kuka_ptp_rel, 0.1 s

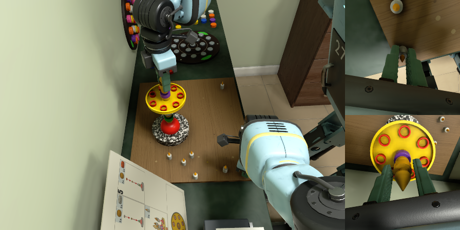R joints 112 6 -88 59 -88 95 -150, 576 -29 1063, 0 0 -100, -40 92 0, 33. L joints 112 31 -126 123 73 -60 -115, 341 142 852, 0 0 -100, -50 -87 0, 13. Torso joints 476. Base. Camera 498 485 1535, 8 -64 -77, -100 -3 -8

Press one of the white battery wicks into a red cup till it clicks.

R: PTP_REL {A1 -0.02, A2 0.02, A3 0.03, A4 0.05, A5 -0.03, A6 -0.01, A7 -1.71}
R: GRIP(0.0)
L: GRIP(0.0)
